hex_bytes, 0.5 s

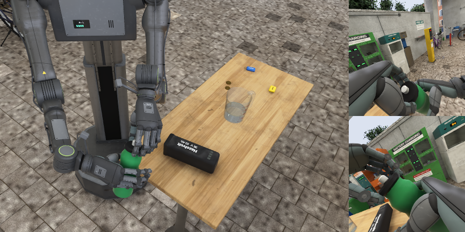R -75 879 627, 74 41 54, 63 -11 -77, 98, tips 18 -2 148, 25 113 149, 5 114 149, -15 114 145, -33 116 126. L -86 787 632, -26 90 -34, -34 25 91, 53, tips 18 -22 148, 26 -93 149, 5 -92 149, -15 -85 145, -33 -87 130. Camera 1042, 5 71 70, 100 -6 0

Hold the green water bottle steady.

80380081580080080025380080080080080080080080080080080080080C7E5805800800800800800800AB0800800800800800800800800800800800800800800800
